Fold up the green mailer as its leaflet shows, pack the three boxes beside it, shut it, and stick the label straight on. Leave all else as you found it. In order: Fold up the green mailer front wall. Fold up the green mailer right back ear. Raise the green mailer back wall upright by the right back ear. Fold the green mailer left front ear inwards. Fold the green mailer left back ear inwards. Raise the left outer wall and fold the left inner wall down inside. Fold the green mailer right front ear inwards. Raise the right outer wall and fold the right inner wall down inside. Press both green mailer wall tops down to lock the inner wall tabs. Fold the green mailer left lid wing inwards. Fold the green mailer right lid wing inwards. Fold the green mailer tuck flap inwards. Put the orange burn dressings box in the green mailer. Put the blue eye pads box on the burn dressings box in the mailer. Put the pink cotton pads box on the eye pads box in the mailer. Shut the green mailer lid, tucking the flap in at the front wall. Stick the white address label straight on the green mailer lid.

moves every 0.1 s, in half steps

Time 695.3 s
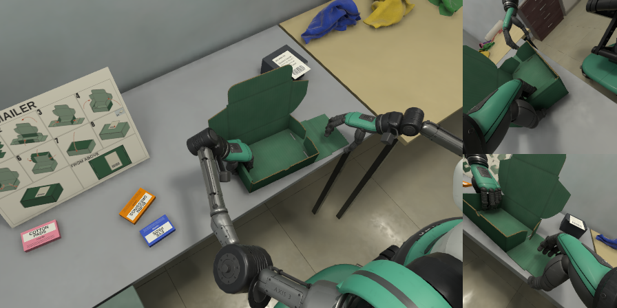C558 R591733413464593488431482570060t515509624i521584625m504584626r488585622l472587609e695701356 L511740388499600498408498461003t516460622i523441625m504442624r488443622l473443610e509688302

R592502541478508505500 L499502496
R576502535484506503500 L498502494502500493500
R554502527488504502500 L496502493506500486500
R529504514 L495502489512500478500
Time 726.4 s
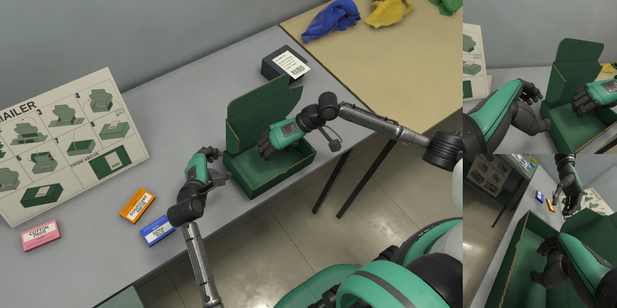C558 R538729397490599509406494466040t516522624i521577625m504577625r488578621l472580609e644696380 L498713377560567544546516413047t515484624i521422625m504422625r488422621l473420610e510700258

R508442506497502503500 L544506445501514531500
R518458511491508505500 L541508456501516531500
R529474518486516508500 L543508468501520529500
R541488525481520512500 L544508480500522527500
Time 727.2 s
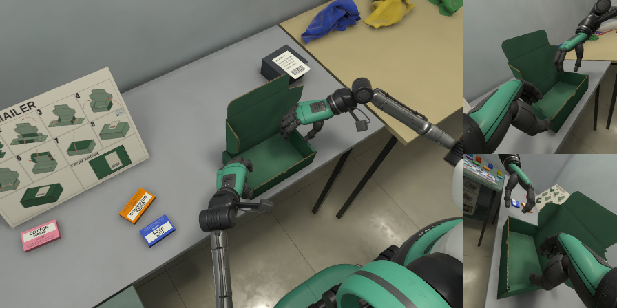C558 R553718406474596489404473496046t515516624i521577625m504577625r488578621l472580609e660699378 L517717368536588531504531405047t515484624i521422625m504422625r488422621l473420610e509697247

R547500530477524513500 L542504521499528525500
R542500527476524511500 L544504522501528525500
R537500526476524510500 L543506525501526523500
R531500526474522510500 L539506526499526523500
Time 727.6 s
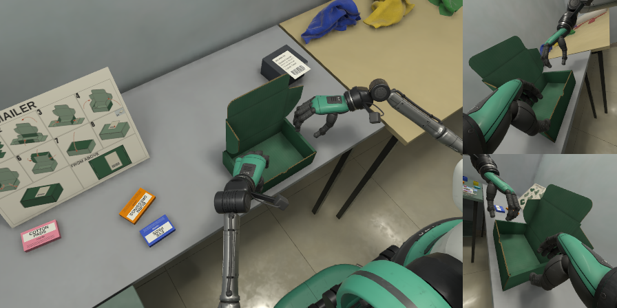C558 R562717411462590478408466519046t515516624i521577625m504577625r488578621l472580609e669701374 L526718373525594524479530407047t515484624i521422625m504422625r488422621l473420610e507697256

R527502525474522510500 L535506531499528523500
R520504525473522508500 L529508539499528523500
R513504523473522506500 L526508544497526524500
R508504520472522504500 L521510548496526522500
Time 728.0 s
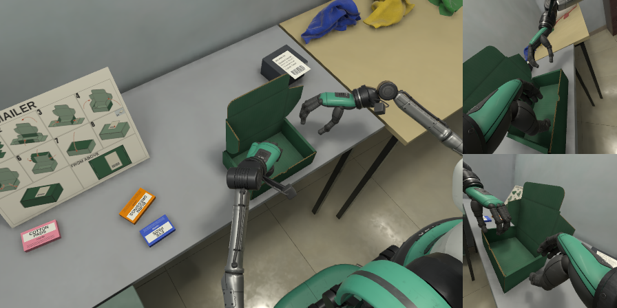C558 R566718416452582468415467541046t515516624i521577625m504577625r488578621l472580609e672703371 L533720381512598519455522414047t515484624i521422625m504422625r488422621l473420610e507698269

R505506522472520504500 L518510553497526524500
R502506520470520505500 L517510555495526525500
R500506521470520505500 L513518548496524522500
R500508521470520505500 L504536534497518518500
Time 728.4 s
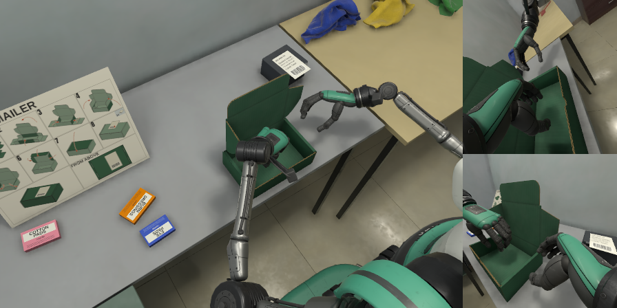C558 R566719421444571458424475560046t515516624i521577625m504577625r488578621l472580609e672704369 L535724392498599515436510424047t515484624i521422625m504422625r488422621l473420610e508697286

R500506519471520502500 L495556518499512511500
R499504517471520502500 L488572502
R500506519470520505500 L487572491
R500508519470520505500 L492554494
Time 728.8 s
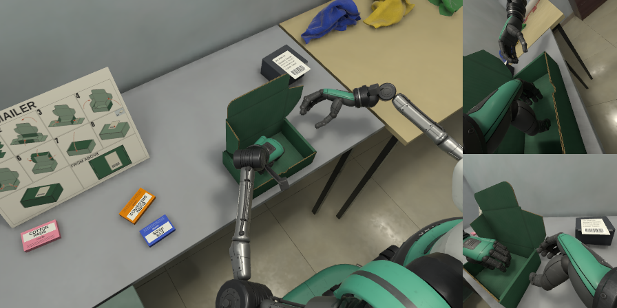C558 R566720424435558452435488575046t515516624i521577625m504577625r488578621l472580609e670705368 L533739392496599514433508426047t515484624i521422625m504422625r488422621l473420610e511699287

R496506522472518504500 L498532499
R488506531476516503500
R478506544482512501500 L499510498
R460504562490508501500 L498510499500500500500
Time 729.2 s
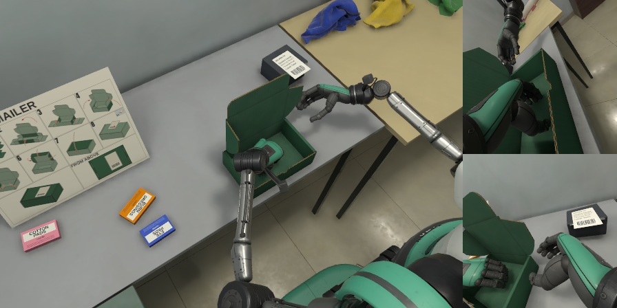C558 R563720430428549450442499582046t515516624i521577625m504577625r488578621l472580609e665705370 L533740392495599515433508426047t514484624i521422625m504422625r488422621l473420610e512699286

R449500574496504499500
R446494575
R449478559 Lt501500500
R459450529 Lt501500501
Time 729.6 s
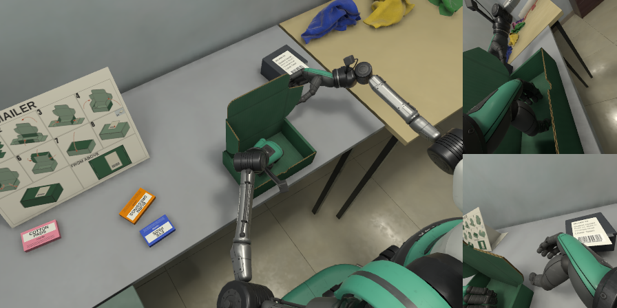C558 R551717446428547449443501582046t515516624i521577625m504577625r488578621l472580609e648697380 L533740392494599514433507426046t515484624i521422625m504422625r488422621l473420610e511699286

R473444508502502499500
R489468499
R498492501
L500510500
Lt501501500
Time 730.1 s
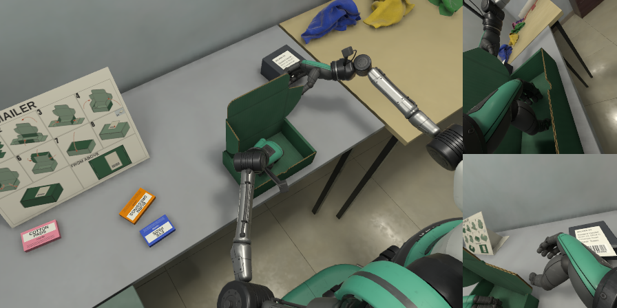C558 R549711446428548450444501583046t515516624i521577625m504577625r488578621l472580609e647694382 L533740392494599514433507426046t515484625i521422625m504422625r488422621l473420610e511699286

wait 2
R499500502
R497500503
Lt501501500
hold
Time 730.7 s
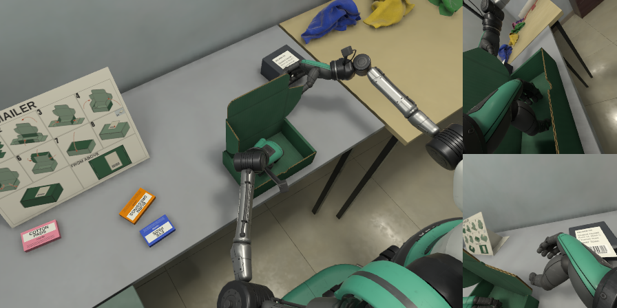C558 R549711446428548450444501583046t515516624i521577625m504577625r488578621l472580609e646694382 L533740392494599514433507426047t515484624i521422625m504422625r488422621l473420610e511699287

Lt501501501
hold
L499516498
L499522498
L499526498
L499530498
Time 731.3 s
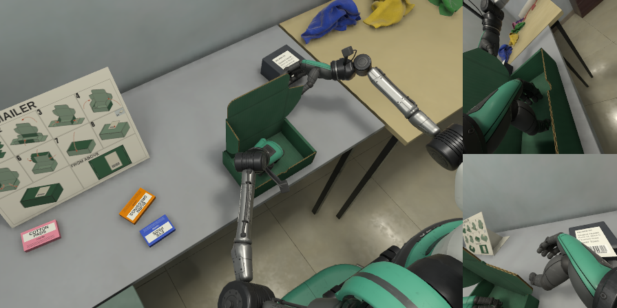C558 R549711446427548450444501583046t515516624i521577625m504577625r488578621l472580609e646694382 L533740392494599515433507426047t514484625i521422625m504422625r488422621l473420610e512699287

L498530499
hold
Lt502501500
hold
R498502501 L498530499
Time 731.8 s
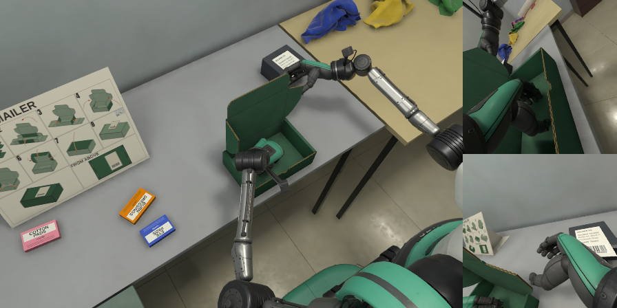C558 R549711446427548450444501583046t515516624i521577625m504577625r488578621l472580609e646694382 L533740393493599514433506426047t515485624i521422625m504422625r488422621l473420610e512699287

R507502488 L498532499t502501501
R517502472 L499534498
R520500463e549524483 L499534496t502500501
R517502461
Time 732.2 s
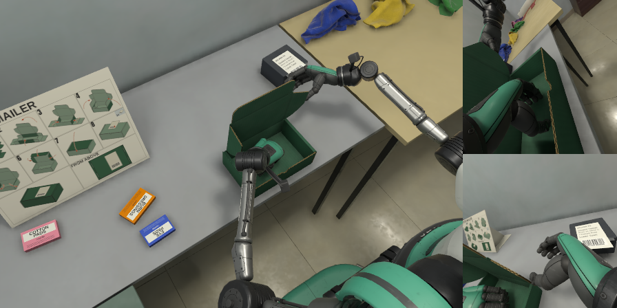C558 R553710439427548451444500583045t514517624i521577625m504577625r488578621l472580609e653698379 L533740393493599514433506426047t515485624i521422625m504422625r488422621l473420610e512699287

R512506459t501499501
R506508456t501498501
R493506456t502496501 Lt502499502
R481502460t502494501
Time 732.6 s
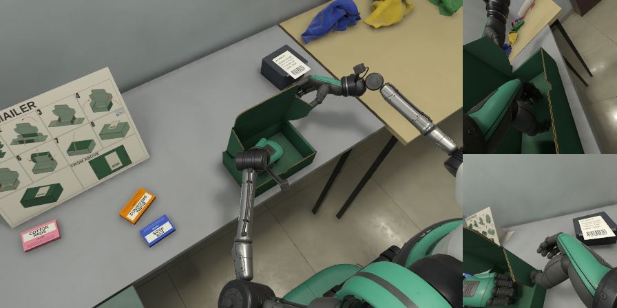C558 R554711430427548451444501583042t513520624i521577625m504577625r488578621l472580609e660702374 L533740393493599514433506426047t515485624i521422625m504422625r488422621l473420610e512699287

R467498466t503493501
R459496475t503493501 Lt503499501
R467498489t503494500
Rt503496500
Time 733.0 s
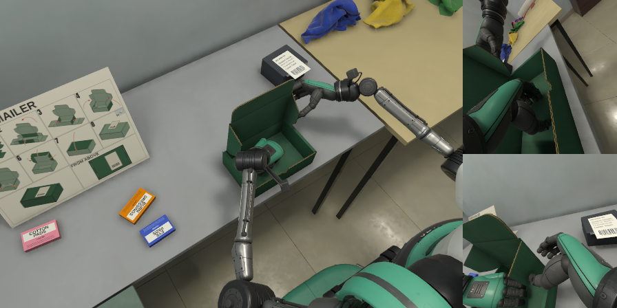C558 R548710425428548451444501583049t515513625i521577625m504577625r488578621l472580609e658703373 L533740393493599514433506426047t515484625i521422625m504422625r488422621l473420610e512699287

hold
Rt502499500
R494502502t501502500i500499501m500498500r500498500l500499500
R489502499t500506500i500496501m500495500r500495500l500496500
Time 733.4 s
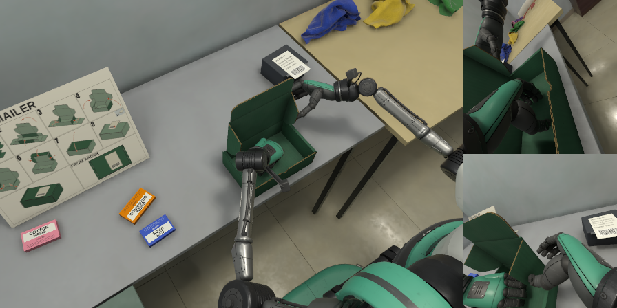C558 R548710425428548451444501583048t515513625i520577625m504576625r488577621l473580609e658703373 L533740393493599514433506426047t515484625i521422625m504422625r488422621l473420610e512699287

R484504496l500496500 Lt503499500
R480504498t500505500i501494500m500495500r500495500l500496500
R479504500t500505500i501494500m500495500r500495500l500496500
R479502500t500505500i500493500m500495500r500495500l500496500
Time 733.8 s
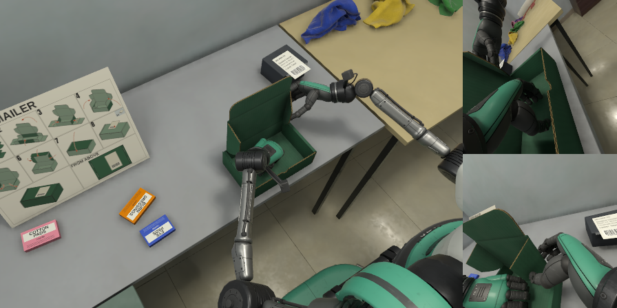C558 R545710424428548450444501583036t515518625i521569626m504569625r488570621l473574609e656704373 L533740393493599514433506426047t515484624i521422625m504422625r488422621l473420610e512699287

R481504500t500502500i500494500m500495500r500495500l500496500
R481504500t500499499i500493499m500495500r500495500l500495500
R484504501t500499500i500493500m500495500r500495500l500495500 Lt504499500
R484504503i500494500m500495500r500495500l500495500
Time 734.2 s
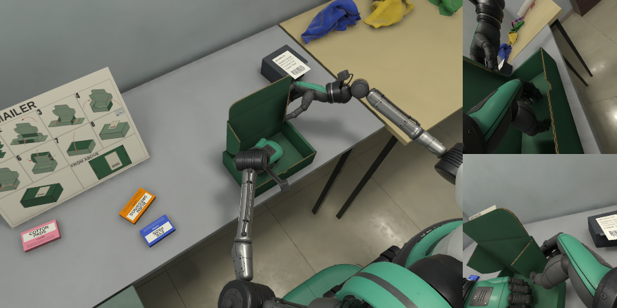C558 R542710423428548450444501583028t514519624i521561626m504563625r488564621l473568609e654703373 L533740393493599514433506426047t515484624i521422625m504422625r488422621l473420610e512699287

R484504503i500497500m500495500r500495500l500495500 Lt504499501
R484504503i500501500m500495500r500495500l500495500
R486504502t501507499i500496499m500499500r500494500l500493500 L499534498
R489504504t501511498i500495498m500500499r500494500l500492500
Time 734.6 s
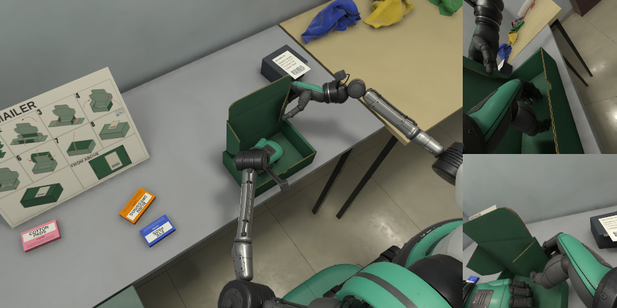C558 R540710423428548450444501583024t514519624i521559626m504558625r488558622l473562609e652703374 L533740393493599514433506426047t515484624i521422625m504422625r488422621l473420610e512699287

R491504505i500494498m500500499r500495500l500493500
R492504507t501509499i499495499m500499500r500498499
R492502507t501509499r500498499
Rt501509498i500495499m500498499r500498499l500499500
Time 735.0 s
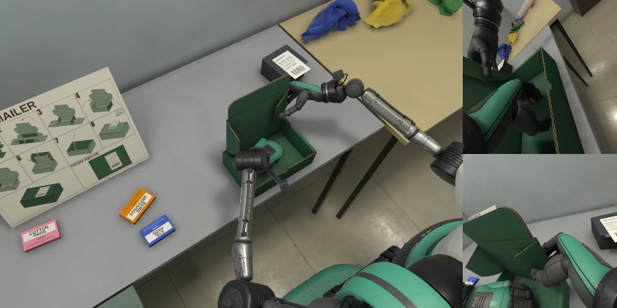C558 R539710424428548451444501583014t515527624i520554625m504558625r488554621l473555609e651703374 L533740393493599514433506426047t515484624i521422625m504422625r488422621l473420610e512699287

Rt500510498i500494499m500496499r500499500l500498500
Rt500510498i500493498l500497500
Rt500510498i499493498m500497500
Rt500511498i499492498m500496500r500499500l500497500 Lt503499501
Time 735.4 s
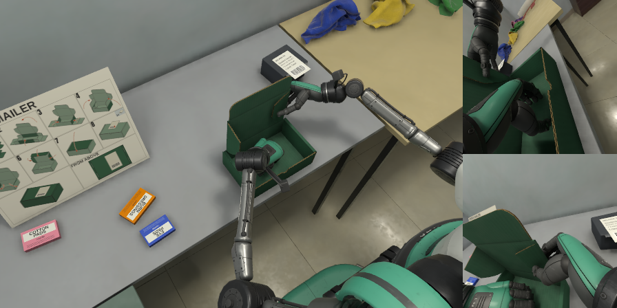C558 R539710424428548451444501583005t515532623i521551624m504554624r488554621l473552610e651703374 L533740393493599514433506426047t515484624i521422625m504422625r488422621l473420610e512699287

Ri499492498 Lt503499502
R495506506t501510497i500491497m500497499l500497500
R495508506t501512497i500490497m500496499r500499500l501498499
R495508506i500492498l501498499
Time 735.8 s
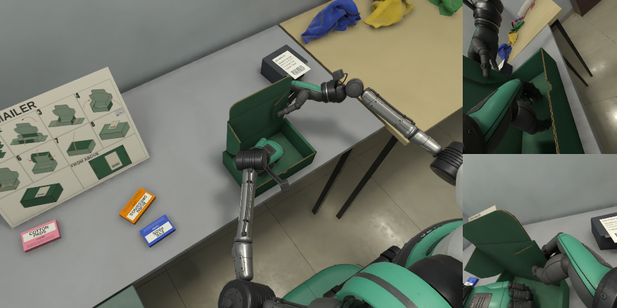C558 R539710424428548451444501583004t515531624i521549625m504551624r487553621l472550610e651703374 L533740393493599514433506426047t515484625i521422625m504422625r488422621l473420610e512699287

Rt500512497m500498500
Rt499510497i499495498m500499500
Rt499508498i499496499m499500500l499500500 Lt504499500
Rt499505499i500498499m499500500
R496506507t500501500i500499500m501500500l501500500
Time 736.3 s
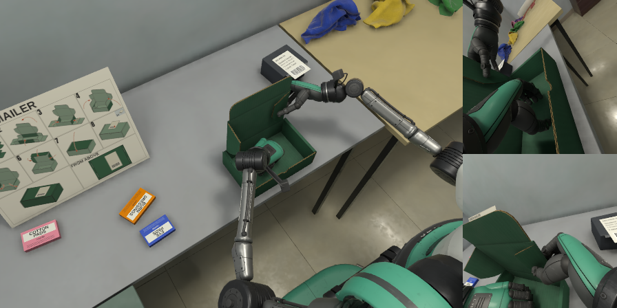C558 R539710424427548451444501583005t515530624i521549625m504551625r488552621l472550609e650703374 L533740393493599514433506426047t515484625i521422625m504422625r488422621l473420610e512699287

R497506509t500499500i501500500m500501500r500501500l500501500
R499506509t500499500i500501501m501502500r500502500l500502500
R500506508t500499500i500502501m500503500r500503500l500503500
R505506509t499499499m500503500r500503500l500503500
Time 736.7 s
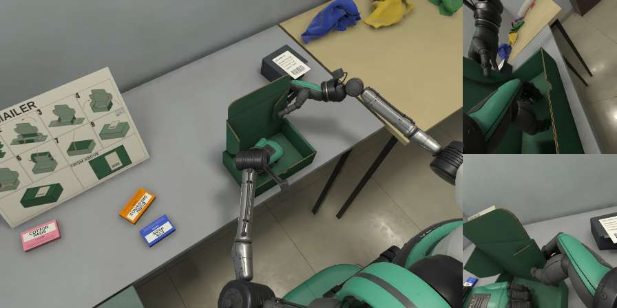C558 R539710425428548450444501583010t516527625i522551626m505552625r488554621l473552609e650702374 L533740393493599514433506426047t515484625i521422625m504422625r488422621l473420610e512699287

R507504510t499495499i500508500m500510500r500509500l500510500 Lt504499500
R509502510t499490499i499521498m500512500r500511500l498517500
R512502511t499485499i500530497m500516500r500514500l500521500
R515504514t499484499i499520499m500514501r500516501l500514501
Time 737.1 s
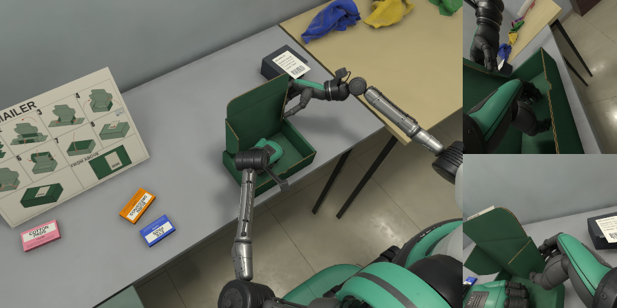C558 R542710426428548451444501583038t515515624i521572625m504566625r487566621l472569610e652702374 L533740393493599514433506426047t515484624i521422625m504422625r488422621l473420610e512699287

R515504514t500487499i500507501m500512501l501511500
R517504516t500492499i500498501 Lt503499501
R520504519t500502501
R527504525t500506501
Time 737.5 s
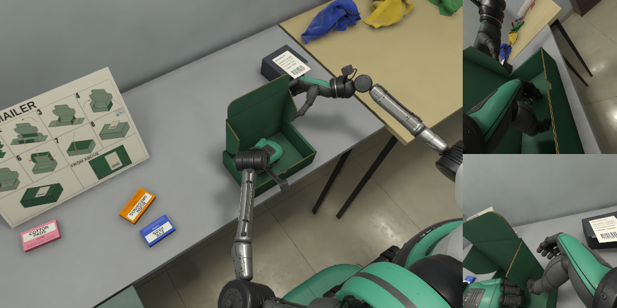C558 R546710429428548451444501583059t515504623i521578625m504578626r487578622l473580610e655702375 L533740393493599514433506426047t515484624i521422625m504422625r488422621l473420610e512699287

R532504530t500507501
R538502534t501506501
R536502535t501505500
R519504521t500505500
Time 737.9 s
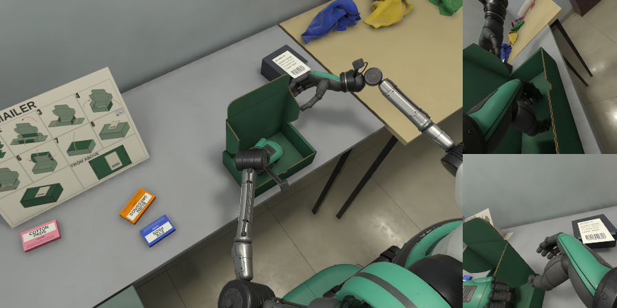C558 R555710435427548451444501583051t515512625i521578625m504578626r487578622l473580610e658701376 L533740393493599514433506426047t515484624i521422625m504422625r488422621l473420610e512699287

Rt500504500
hold
Lt503498501
Lt503498501
R497500503t500502500i500499500m500498500r500498500 Lt503498502
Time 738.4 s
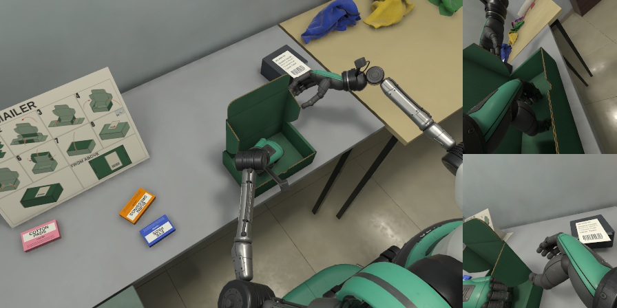C558 R556710435427548451444501583047t515516624i521578625m504578626r487578622l473580610e658701376 L533740393493599514433506426047t515484624i521422625m504422625r488422621l473420610e512699287

R498468501506502492500t500507500i500493500m500492500r500492500l500494500
R500428500516506483500t500512500i500488500m500488500r500487500l500490500
R501408498521508479500t500512500i500488500m500489500r500492500l500490500
R498412494523506478500t500506499i500497499m500498499r500495499l500493500
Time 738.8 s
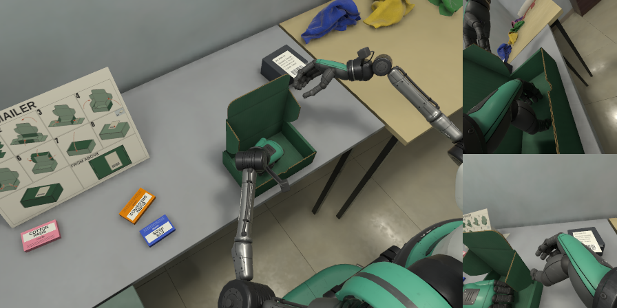C558 R556697435431560458447498585025t515527625i521567625m504566626r487567622l473571610e662696380 L533740393493599514433506426047t515484625i521422625m504422625r488422621l473420610e512699287

R492426494523504478500t500499500i500499500m500498500l500500499 Lt503498500
R486440496525502478500t500501500i500499500m500499500r500498500l500497500
R479456494525500478500t501512497i499493499m500495499
R475470493525498480500t500503500i500498500m500498500e480466525
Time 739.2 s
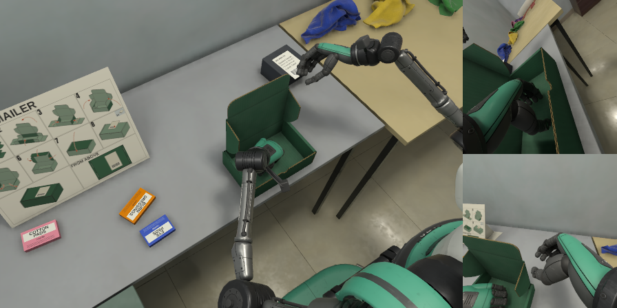C558 R555683433442577472448491585017t516531624i521563625m504564625r487564622l473567609e660688386 L533740393493599514433506426047t515484625i521422625m504422625r488422621l473420610e512699287

R470476492527496479500t500507498i500497499m500497499
R471480494527496479500t499496502i500502501m500501501
R470484492525496480500t499496501m500501500
R470488490521496481500
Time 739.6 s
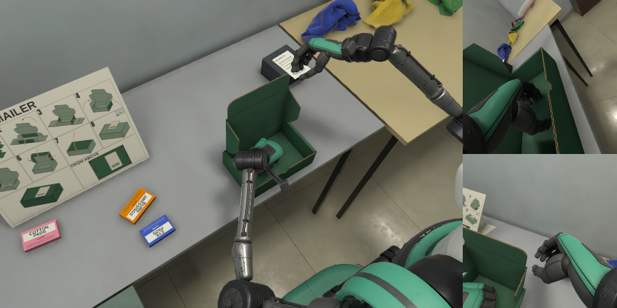C558 R550679431456589488444483581016t515532624i521563625m504563625r487564622l473566610e654682391 L533740393493599514433506426047t515484625i521422625m504422625r488422621l473420610e512699287

R466492485516496485500t500498500
R462498484514498490500
R459506481
R458510477501500498500 Lt503498500
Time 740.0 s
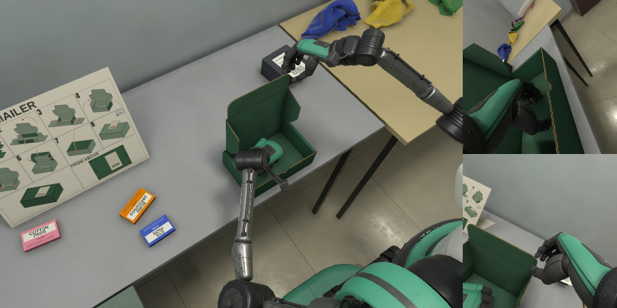C558 R543678427464593496441480578018t515530624i521564626m504563625r487564622l473566610e647679391 L533740393493599514433506426047t515484625i521422625m504422625r488422621l473420610e512699287

R456512478
R456512478
R471510486500500500500
R487508498
